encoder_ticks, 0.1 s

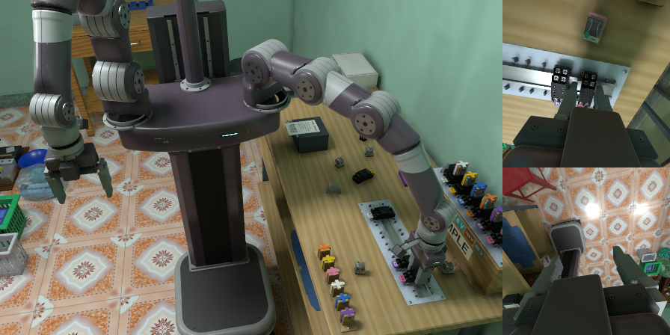R joints 20 -5 30 122 0 33 -20, 306 -278 325, 0 0 -100, 0 -100 0, 94. L joints 39 88 0 54 0 38 51, 461 513 30, 0 0 -100, 100 0 0, 32. Torso joints 847. Base. Camera 1060 5 985, -75 10 -65, 16 99 -3
2278,1991,2392,3438,2047,2419,1818,94,2491,3051,2048,2659,2044,2479,2633,32,847,0,0,2048

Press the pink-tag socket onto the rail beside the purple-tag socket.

2277,1993,2393,3437,2047,2418,1819,94,2491,3057,2045,2651,2043,2485,2634,37,848,0,0,2048
